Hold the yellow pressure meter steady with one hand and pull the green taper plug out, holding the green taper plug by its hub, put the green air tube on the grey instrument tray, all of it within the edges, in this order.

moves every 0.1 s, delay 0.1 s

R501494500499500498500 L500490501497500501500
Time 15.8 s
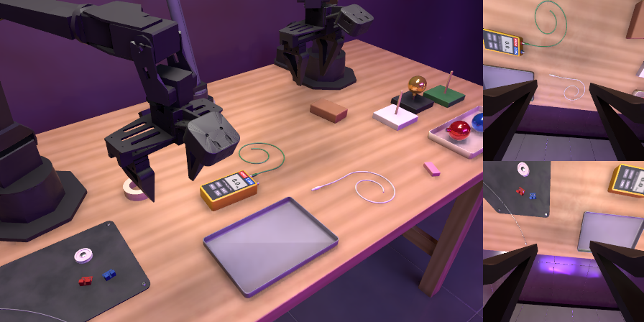C537 R474591356499600500575501567066 L535585435500600502575499566066

R502496506499496497500 L497494500498496501500
R503500515500490494500 L491499499498489503460
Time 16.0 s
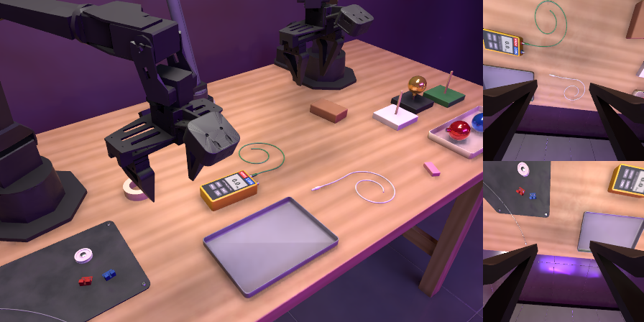C537 R474591356499600500575501567066 L535585435500600502575499566066

R505505528501481491500 L483507497499481505500
R507508540501474488500 L475517495499474506500
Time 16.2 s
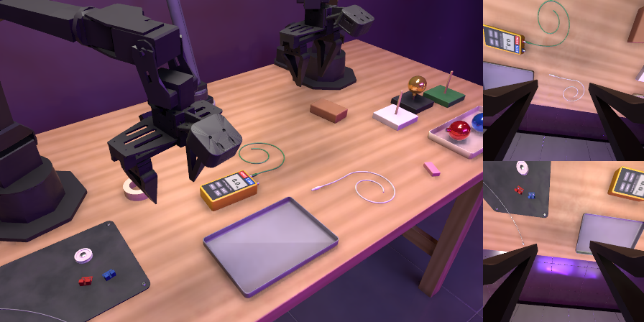C537 R475593359501600502568498573066 L533586434498600501567500574056

R509510548501470486500 L471524494500470507500
R510513551502468485500 L469528493500468508500
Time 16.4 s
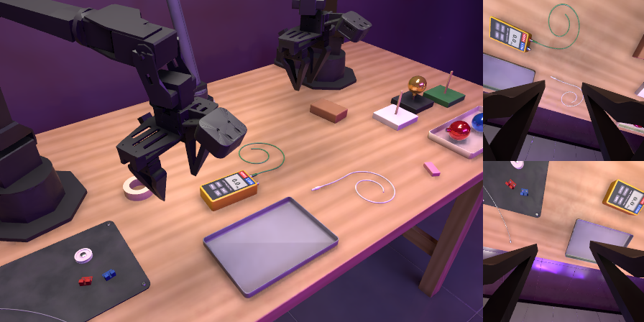C537 R475595364505600503559495581066 L530589434496600501557502582042

R510514551502468484500 L469529493500467509500
R510516550502468484500 L471529492500467509500
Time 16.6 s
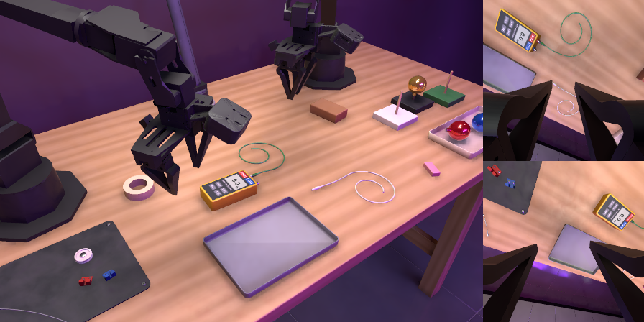C537 R477600374512599507537489592066 L525596432490600500535503594026

R510517549502469484500 L472530492500467509500
R510518548503468485500 L473530491501467508500
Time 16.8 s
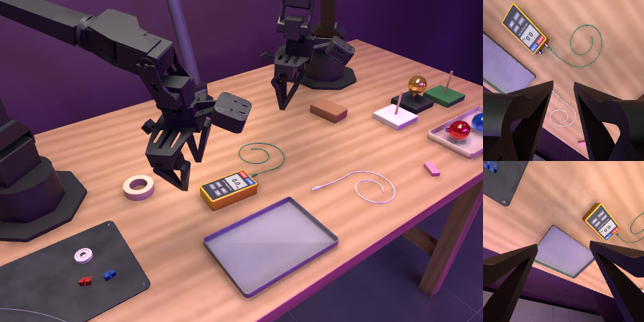C537 R478603380517598510523486596066 L521600432487599499521504598026

R510520547503469485500 L474531492500467508500
R510522545503469485500 L475532492500467508500
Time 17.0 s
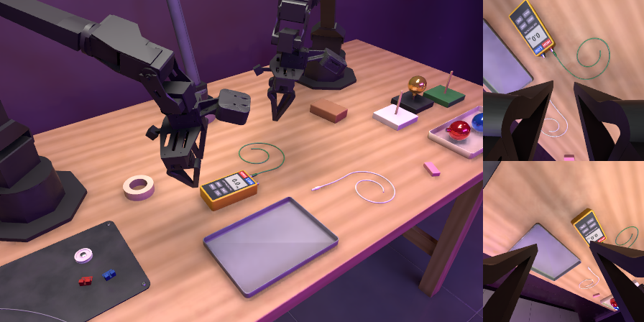C537 R480608389522596517498483598066 L516607430483598497496502600026

R511527543503469485500 L478534492500467509500
R512532540503469485500 L481535492500467509500
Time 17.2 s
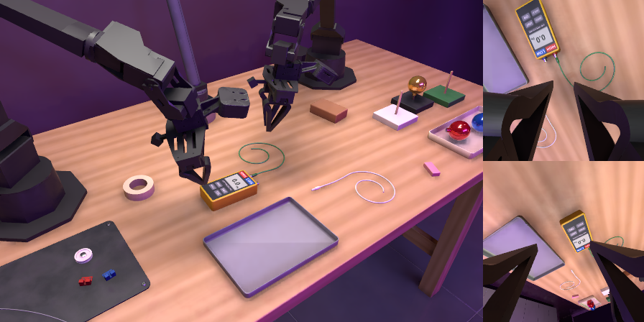C537 R482612396526594523478482596066 L513613429480598494476501597026

R511535532503473488500 L485532493499470508500
R509531523503479491500 L489525494499476506500
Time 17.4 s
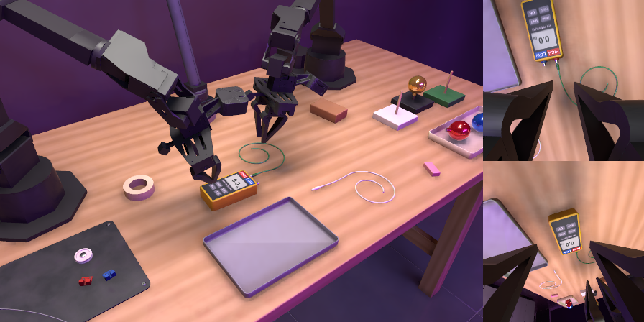C537 R483617401528592528464483592066 L511618428477597491462500593026

R506521514502487494500 L492515496499485504500
R504511507 L495506497499492503500
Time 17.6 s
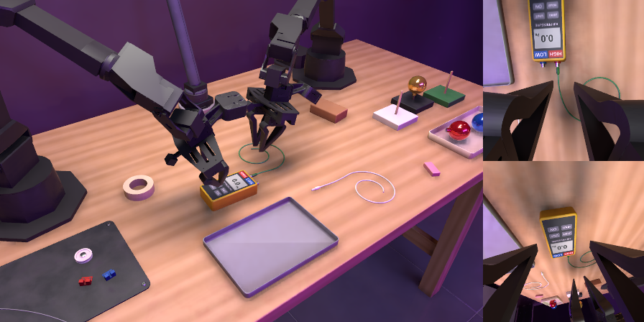C537 R484622404528590532452484586066 L510623427476596488450498587026

R502504504501498498500
hold
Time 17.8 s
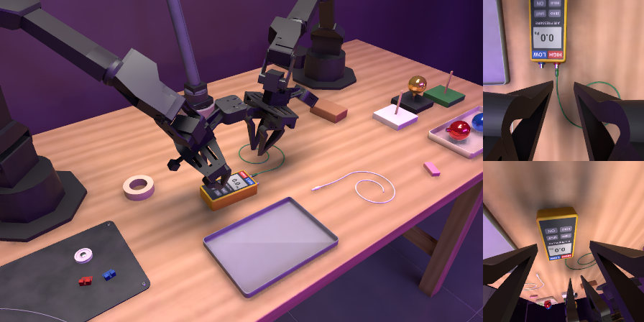C537 R484624405528590534449484585066 L509624427476596487447498585026

hold
hold
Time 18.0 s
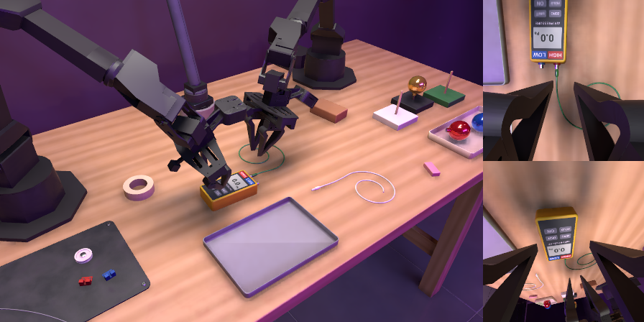C537 R484624405528590534449484584066 L509625427475596487446498584026

R502506498501502500500 L500501494499499501500
R503514495502504501500 L501507490500498502500
R504519495 L501512487501497502500
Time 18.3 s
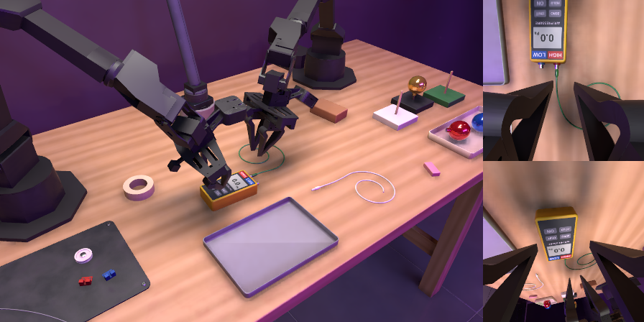C537 R484625405528590534449483585066 L509626427475596488446497584026

R503518497 L501512484500497503500
R502514502500502500500 L500512485500497503500
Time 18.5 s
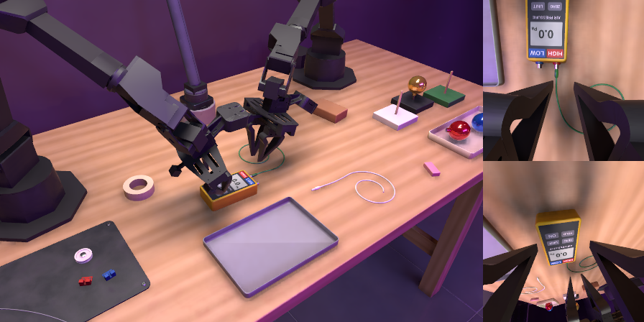C537 R485628405528590535451482585066 L509629426475596489446496584026

R500512505499502499500 L497512487500497503500
R502514506493501496500 L495510488
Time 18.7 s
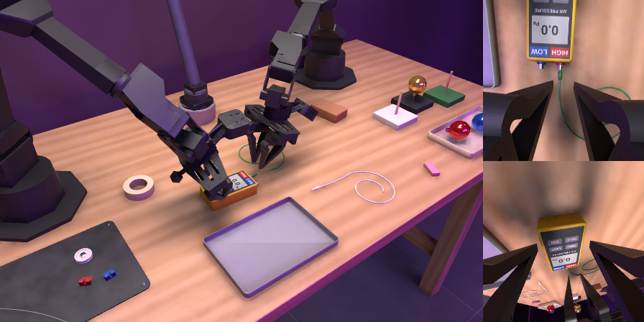C537 R485631404528590535452482586066 L510632424474596490444494583026

R505517505487500492500 L494507490499498503500
R506515503487500492500 L495501492
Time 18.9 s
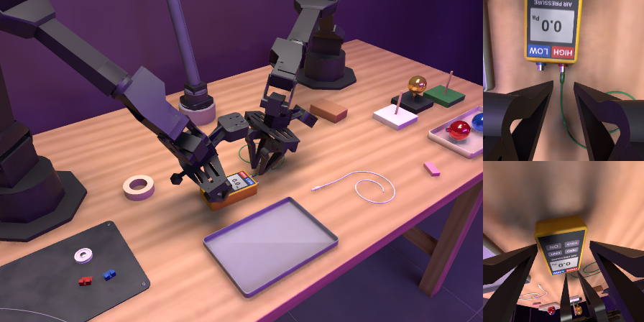C537 R485633405529590533453484587066 L509635423474596491443492582026

R504510502490499494500
R502505500
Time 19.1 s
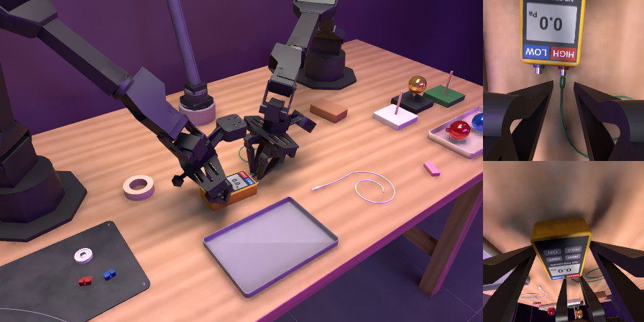C537 R486636406534591524452495587066 L509638423473596491443491582026

L498491494
hold
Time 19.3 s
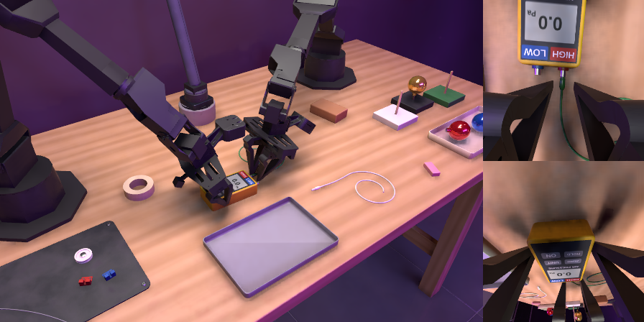C537 R486637406535591522451498587066 L508638423473596491443491582026

R501499500499501499484
hold
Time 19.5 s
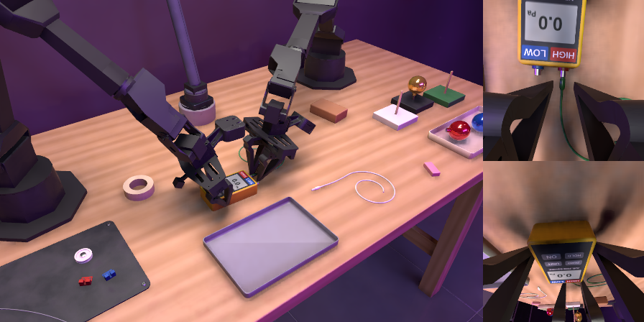C537 R486637406535591522451498587066 L508638423473596491443491582026

R501499500500500499500
hold
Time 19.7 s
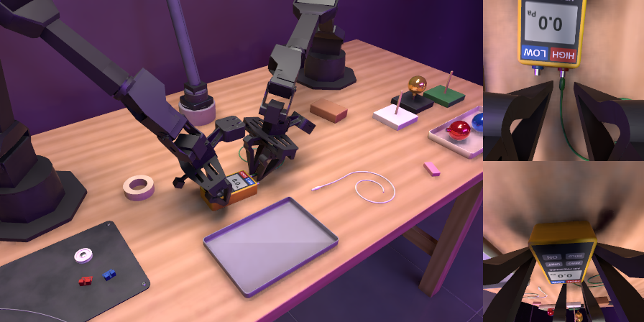C537 R486637406535591521452498588060 L508638423473596491443491582026

hold
hold
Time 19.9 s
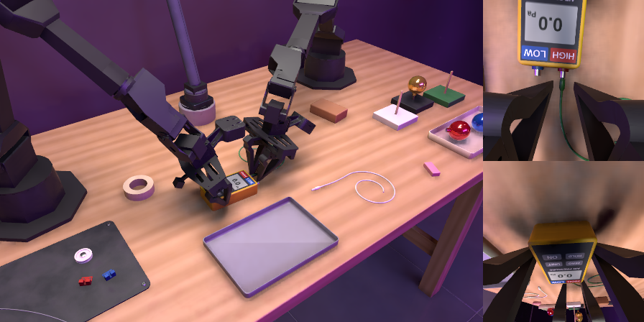C537 R486637406535591521452498587059 L508638423473596491443491582026

L498491495498499501487
L498491495498499501474
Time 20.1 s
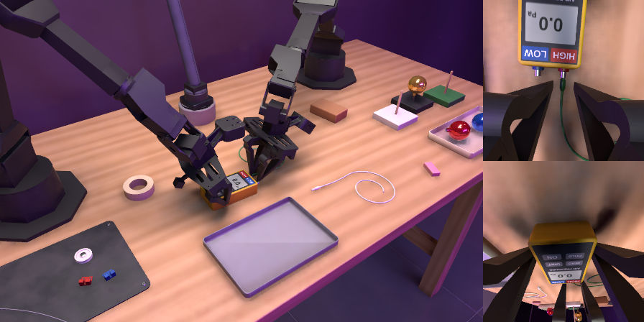C537 R486637406535591521451498587059 L508638422473596491443491582026

hold
L498491496
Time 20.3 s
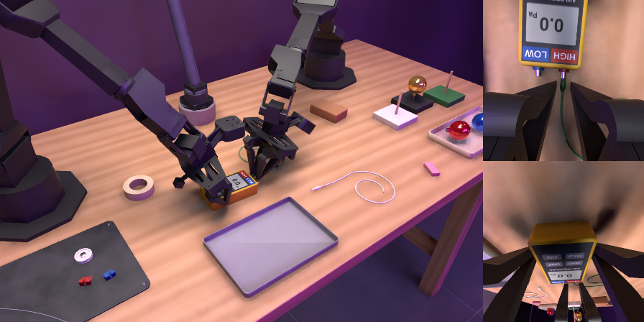C537 R486637406535591521451498587059 L508638422473596491442491581009

hold
hold
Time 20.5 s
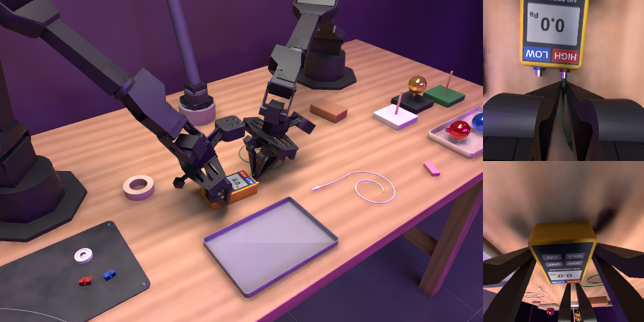C537 R486637406536591521451498587059 L508638422473596491442491581005

hold
R500500500 L499491496
R496503499500500501500 L507490496498499500500
R492507497500500503500 L516489496497499498500
R489510496499500504500 L524488496493498494500
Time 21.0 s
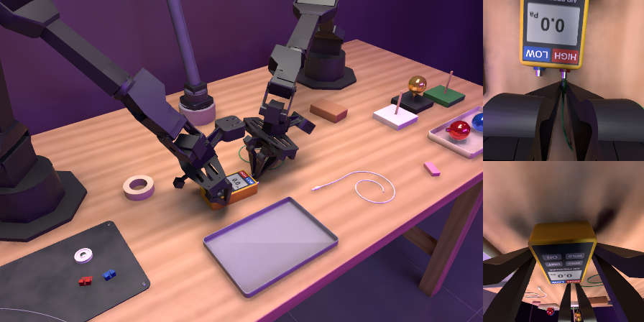C537 R486637406535591521451498587059 L508638422473596491442491581005

R487513494499500505500 L532487497488498489500
R486513493499500506500 L536487497485497486500
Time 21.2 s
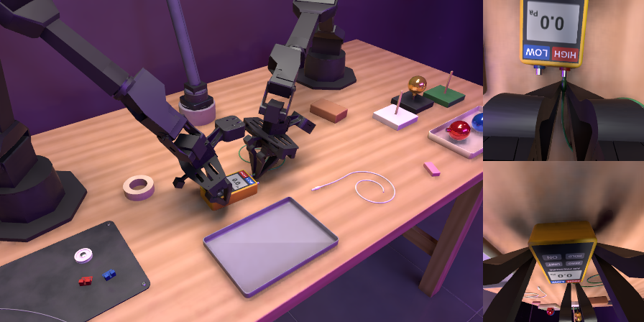C537 R486638406535591521451498587059 L509638423475596489443495582005

R485514493 L534485496483496487500
L522482497490498494500
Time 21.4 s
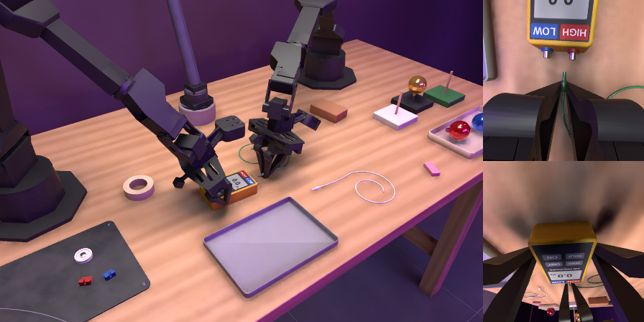C537 R486638406535591521452498588059 L516639423484597482441505580005

L512481498498500502500
L508480498506500508500
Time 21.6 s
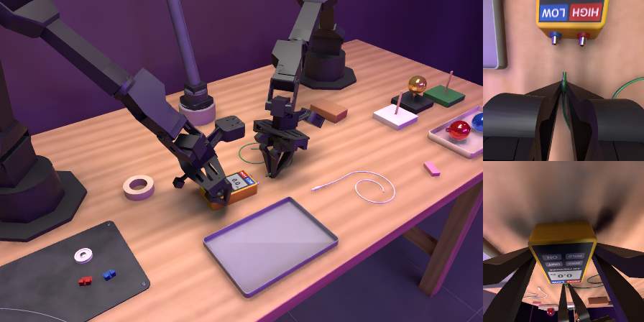C537 R486638406535591521452498588059 L519639424488597479441510580005

R486513493 L507479498509500511500
R491508496499500503500 L499479499507500512500
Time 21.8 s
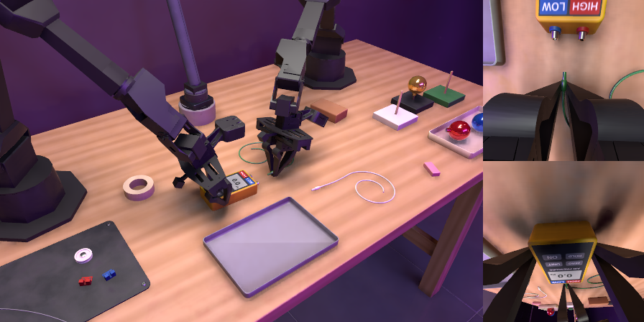C537 R486638406535591521452498588059 L520638424484597483441504581005

R496503499500500501500 L490483503504502510500
R498501499 L486485503501502507500
